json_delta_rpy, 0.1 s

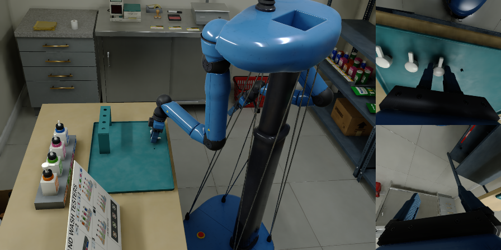R 211 -215 78, 52 0 -85, 0 100 0, 94. L 381 251 25, 14 16 -98, -76 65 0, 27. Base. Camera -662 1274 1160, 51 -63 -58, -74 -66 7

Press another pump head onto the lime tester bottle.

{"left": {"grip": 0.00}}
